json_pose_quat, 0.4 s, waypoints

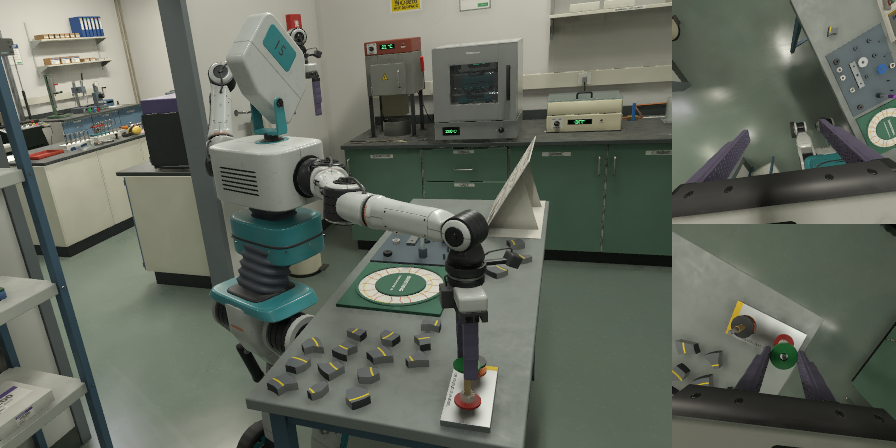R -173 -781 934, -1 0 -100, -75 -66 1, 49. L 437 243 1277, 0 0 -100, 0 -100 0, 128. Base. Camera -918 -1236 1519, 66 67 -32, 69 -72 -10
{"right": {"position": [-0.173, -0.781, 0.934], "rotation": [0.003, 0.912, -0.409, -0.004], "gripper": 0.049}, "left": {"position": [0.437, 0.243, 1.277], "rotation": [0.000, 1.000, 0.000, 0.000], "gripper": 0.128}, "base": [0.000, 0.000, 0.000]}

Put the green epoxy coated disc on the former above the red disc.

{"right": {"position": [-0.173, -0.781, 0.887], "rotation": [0.002, 0.912, -0.410, -0.003], "gripper": 0.041}}
